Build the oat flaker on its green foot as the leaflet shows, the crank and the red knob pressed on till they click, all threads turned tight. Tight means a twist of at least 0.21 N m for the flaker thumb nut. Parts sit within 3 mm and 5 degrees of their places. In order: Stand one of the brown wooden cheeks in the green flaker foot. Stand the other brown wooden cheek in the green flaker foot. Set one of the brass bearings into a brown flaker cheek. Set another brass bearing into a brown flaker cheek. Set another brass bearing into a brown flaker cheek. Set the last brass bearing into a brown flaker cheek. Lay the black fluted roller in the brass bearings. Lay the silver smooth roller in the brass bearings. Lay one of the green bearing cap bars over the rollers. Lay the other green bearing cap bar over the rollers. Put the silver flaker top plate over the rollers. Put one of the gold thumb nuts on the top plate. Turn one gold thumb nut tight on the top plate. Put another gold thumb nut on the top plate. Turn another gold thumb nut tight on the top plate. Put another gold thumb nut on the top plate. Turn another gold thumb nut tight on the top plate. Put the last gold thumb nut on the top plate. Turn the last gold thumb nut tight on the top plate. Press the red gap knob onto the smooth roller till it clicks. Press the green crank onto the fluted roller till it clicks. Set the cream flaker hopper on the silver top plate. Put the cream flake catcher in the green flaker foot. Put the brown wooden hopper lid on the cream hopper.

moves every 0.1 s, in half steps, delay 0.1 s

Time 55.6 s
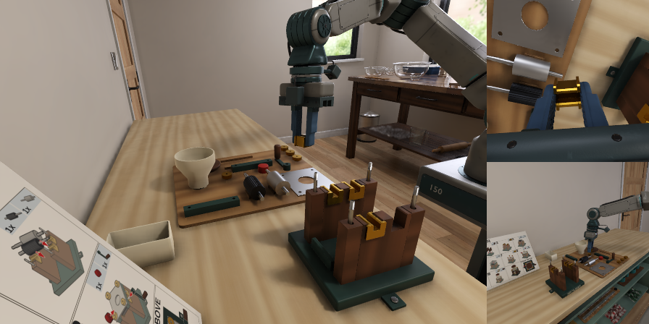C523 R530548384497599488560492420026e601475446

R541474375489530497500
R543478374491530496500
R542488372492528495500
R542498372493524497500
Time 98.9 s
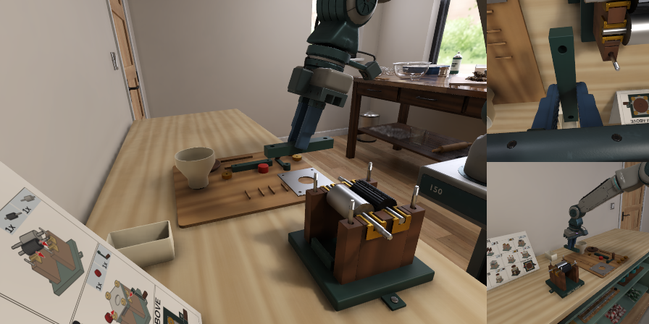C523 R525538360469595491529500404019e621449400

R598504462
R571514474
R540514485
R515508493
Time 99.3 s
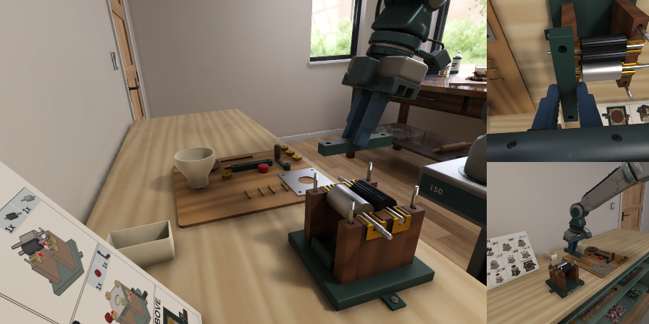C523 R543538353469595491528500404019e633446397

R503502498
hold
hold
R481504495
R462510491
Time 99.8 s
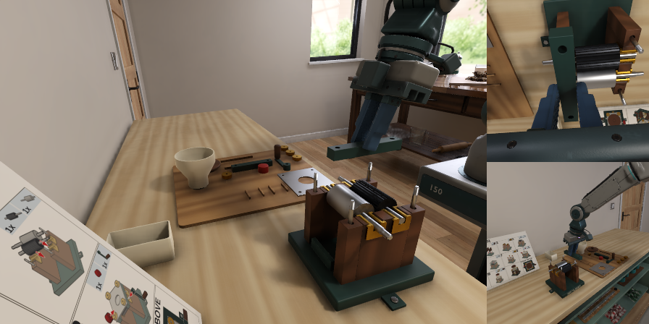C523 R544539353470595491528500404019e631446397

R456516489
R466518490
R482518494
R493520500
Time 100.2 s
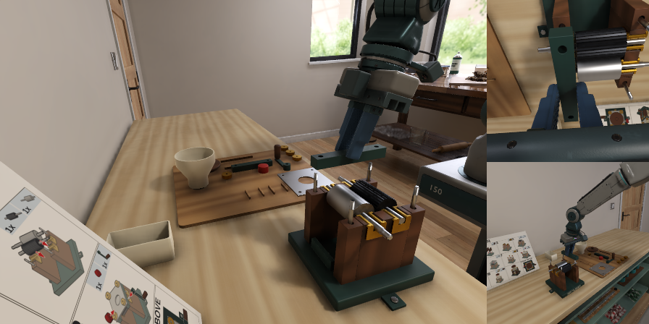C523 R536542350470595491528500404019e622449397

R500518500
R500516500
R500514500
R499508503
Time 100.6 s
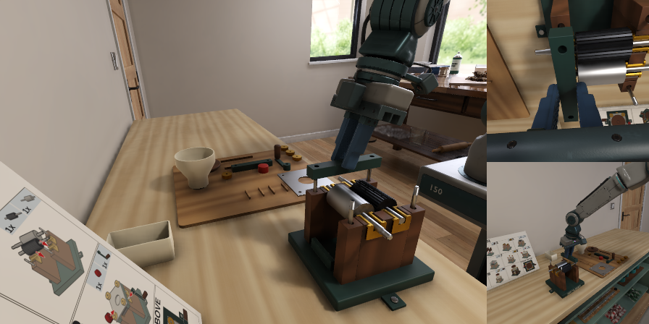C523 R536546350470595491528500404019e620450397

R501504502
R503500501
R503500498
R501500497
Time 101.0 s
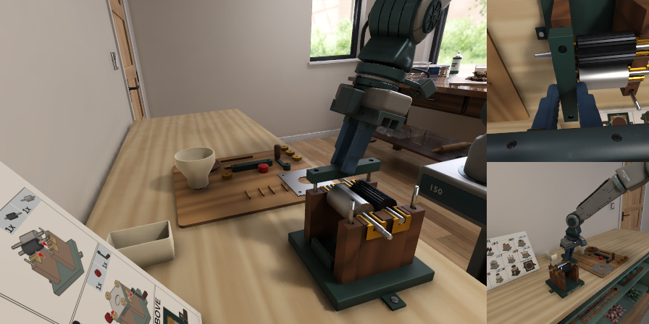C523 R536547351470595491528500404019e620450397

hold
R499500498e492502507
R497500499
hold
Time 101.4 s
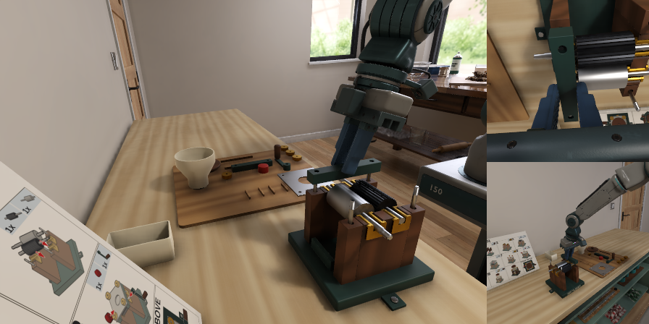C523 R536548350470595491528500404019e619450398

R500502500
R501502502
R501502502
hold
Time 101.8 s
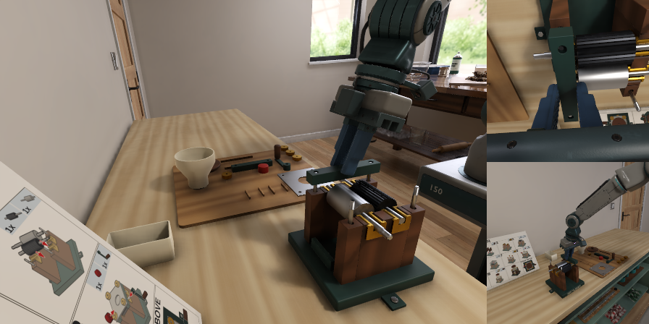C523 R535548350470595491528500404019e619450398

hold
R500510500
R500520500
R500522500
R502516499
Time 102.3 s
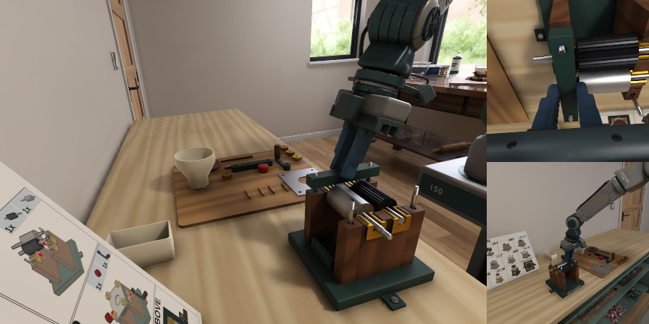C523 R535551350470595491528500404019e617451398

R503508501
hold
hold
hold
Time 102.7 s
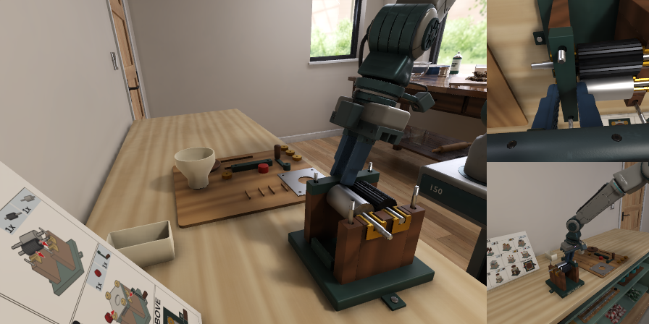C523 R536553350470595491528500404019e617451398

R498500501500500500515
hold
R500500500
hold
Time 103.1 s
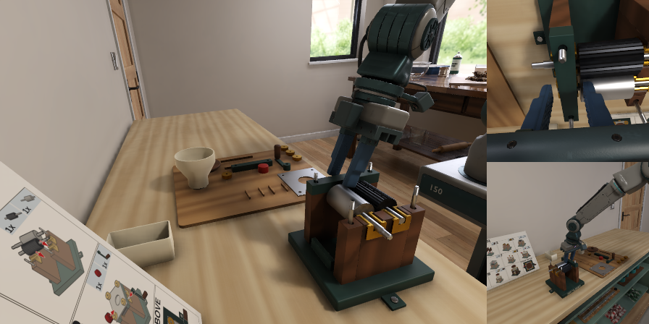C523 R536553350470595491528500404034e617451398

R500498500
R499480503
R497460511
R489448544
R478450579501500497500
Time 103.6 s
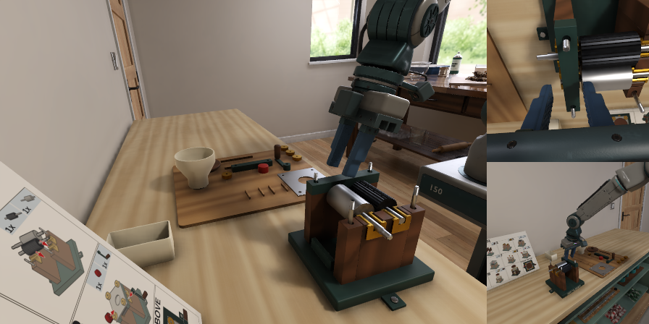C523 R535546354470595491528500404034e621449399

R468464606
R465484619501500495500
R465502624501500495500
R465514624501500495500
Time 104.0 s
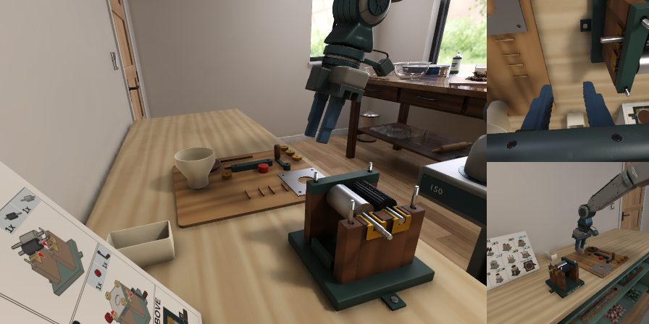C523 R527541378473596491528499404034e622449405

R467528623501500495500
R467540620503500493500e459524555
R466548618503500493500
R467550616503500493500
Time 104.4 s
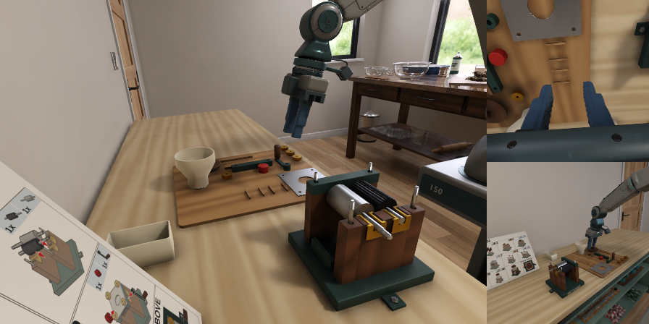C523 R520549403477597492528499404034e614454417

R469550615503500493500
R469550615503500493500
R469548612503500493500
R472546601501500495500
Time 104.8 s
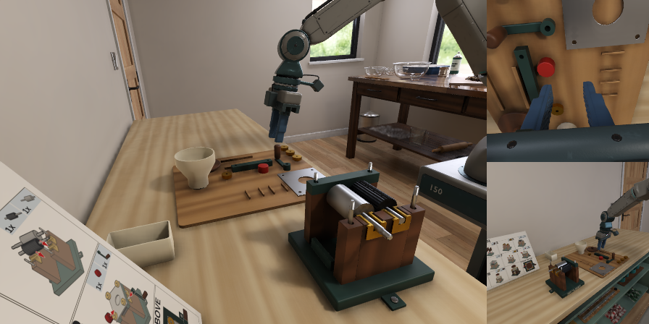C523 R514560427483598494529499404034e604462428

R479534578502500496500
R487522552
R494510525
hold
